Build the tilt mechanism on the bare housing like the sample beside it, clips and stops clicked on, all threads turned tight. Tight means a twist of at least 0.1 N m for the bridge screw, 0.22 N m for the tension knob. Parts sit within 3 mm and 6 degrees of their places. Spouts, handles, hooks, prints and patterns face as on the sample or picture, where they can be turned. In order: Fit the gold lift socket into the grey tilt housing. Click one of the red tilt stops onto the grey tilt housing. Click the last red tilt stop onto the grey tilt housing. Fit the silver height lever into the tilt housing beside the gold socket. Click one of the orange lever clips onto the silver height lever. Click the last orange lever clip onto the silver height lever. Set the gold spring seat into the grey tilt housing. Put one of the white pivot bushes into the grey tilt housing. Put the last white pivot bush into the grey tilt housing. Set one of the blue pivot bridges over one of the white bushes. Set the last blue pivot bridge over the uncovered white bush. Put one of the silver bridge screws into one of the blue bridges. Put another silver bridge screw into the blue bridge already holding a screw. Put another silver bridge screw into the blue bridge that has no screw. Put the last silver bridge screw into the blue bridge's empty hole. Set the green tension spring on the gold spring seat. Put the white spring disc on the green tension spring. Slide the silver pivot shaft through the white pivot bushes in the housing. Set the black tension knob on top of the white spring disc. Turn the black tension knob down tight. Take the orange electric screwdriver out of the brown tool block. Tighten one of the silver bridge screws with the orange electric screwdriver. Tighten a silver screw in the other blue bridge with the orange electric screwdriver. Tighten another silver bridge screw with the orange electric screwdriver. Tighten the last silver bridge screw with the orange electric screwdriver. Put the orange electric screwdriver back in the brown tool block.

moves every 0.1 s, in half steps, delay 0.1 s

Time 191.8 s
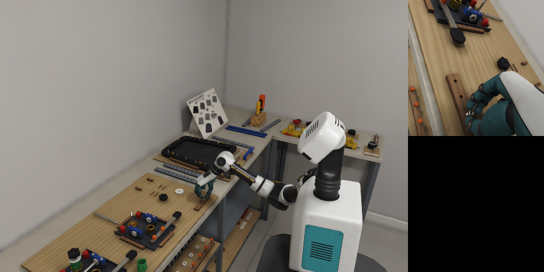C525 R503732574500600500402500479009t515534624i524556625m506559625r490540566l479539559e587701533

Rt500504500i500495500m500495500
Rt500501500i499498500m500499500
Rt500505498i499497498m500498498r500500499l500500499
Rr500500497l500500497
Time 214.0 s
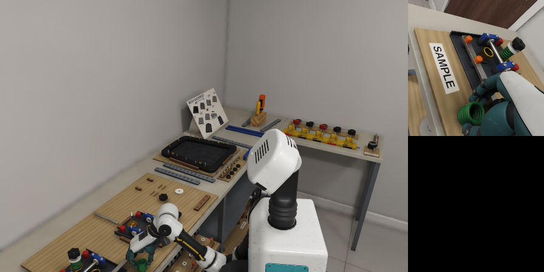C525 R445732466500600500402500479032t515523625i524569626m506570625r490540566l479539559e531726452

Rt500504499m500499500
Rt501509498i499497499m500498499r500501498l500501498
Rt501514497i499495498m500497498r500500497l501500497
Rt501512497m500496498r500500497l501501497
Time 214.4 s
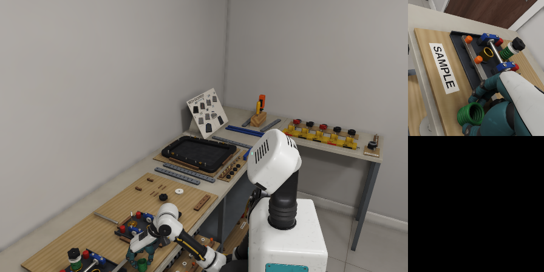C525 R445732466500600500402500479030t515523624i524568626m506569625r490540566l479539559e531726452

R500494498t501512497i499493498m500494498r500500497l501501498
R500486500t501511498r500500497l501500498
R499474506r500500497l500500498
R492460523500510500500r500500497l500500498
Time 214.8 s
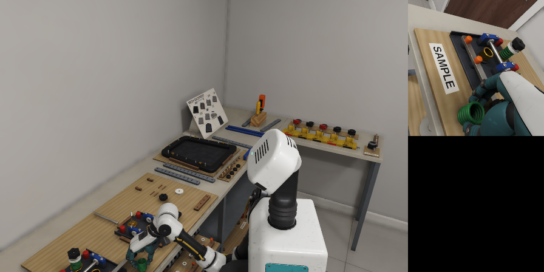C525 R445731466500600500402500479029t515525624i524568625m506569625r490540562l479540556e531726452

R484452542500522500500
R475448566500532500500t501512497m500495499r500501497l500501498
R470452584502536500500
R468456594502538500500
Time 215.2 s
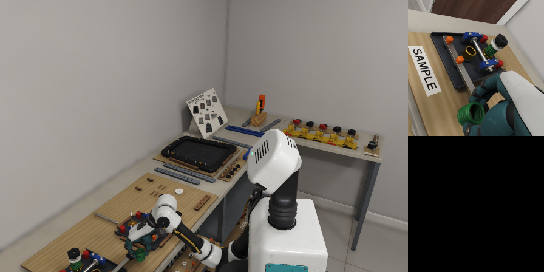C525 R442724474500600499400500491029t515524624i524567625m506569625r490540559l479540553e526723460

R468460594500538500500r499501499l500501498
R468462594500540500500
R466462593502540500500
R466464593502540500500r500501499
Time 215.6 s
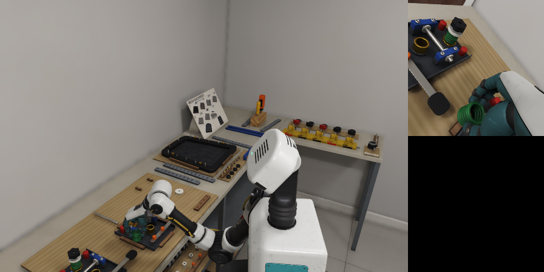C525 R436717490500600499401501513029t515524624i524567625m506569625r490541557l478541551e520717475

R466464591502540500500
R467464596502538500500
R466468593502536500500
R469478586502536500500
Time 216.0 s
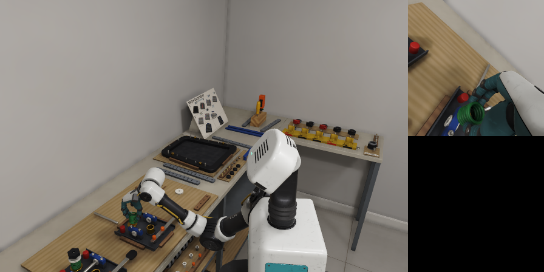C525 R429711511501600499409501542029t515524624i524567625m506569625r490542556l478542551e512709483

R474494570502536502500
R485524544502524502500
R494550519
R502568502
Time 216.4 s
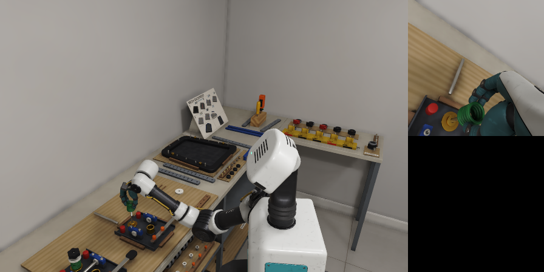C525 R423710526500600499421500561029t515524624i524567625m506569625r490542556l478542551e506703485

R503568496
R501554496
R501536496
R501516496
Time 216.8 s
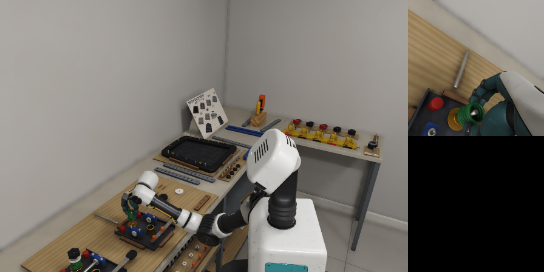C525 R423722526500600500421500561029t515524624i524567625m506569625r490542556l478542551e510707484

hold
hold
R502496498
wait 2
R502500500
R502504500
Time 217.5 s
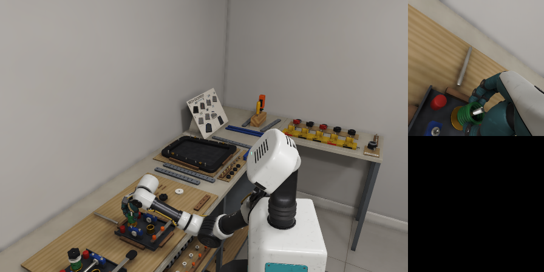C525 R423726526500600500421500561029t515524624i524567625m506569625r490542556l478542551e511708483

R502506498
R500506498
R500506498
R500506498
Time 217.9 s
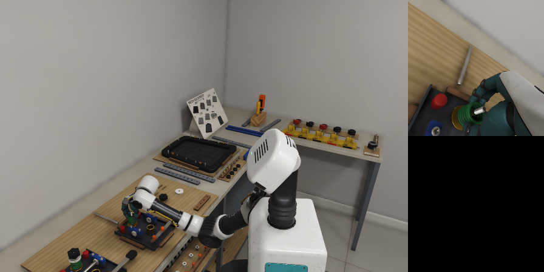C525 R423727527500600500421500561029t515524624i524567625m506569625r490542556l478542551e512708483

R503504496
R503502496
hold
hold
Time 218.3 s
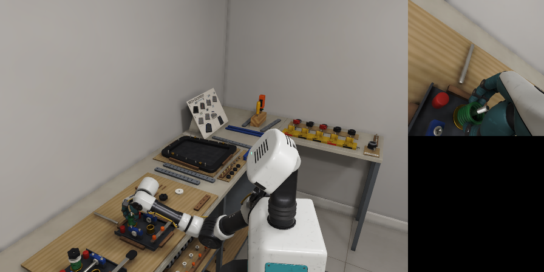C525 R423729526500600500421500561029t515524624i524567625m506569625r490542556l478542551e512709483

Rt501509498i500496499m500495498r500501500
Rt500503500i500499500m500498500r500501500
Rt500499500i500501500m500501500r500499500
Rt500497500i500503500m500504500r500499500
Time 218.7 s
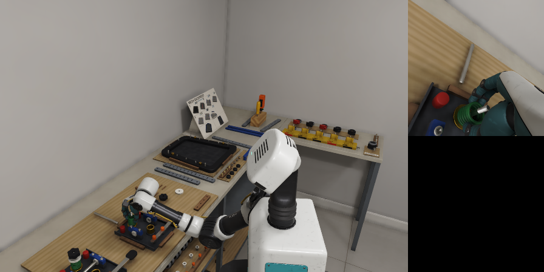C525 R423729526500600500421500561029t515524624i524568625m506569625r490543556l478542551e512709483

Rt500495500i500505500m500505500
Rt500487500i500514500m500513500r500499504l500499503
Rt500490500i500512500m500510500
Rr500499507l501498506
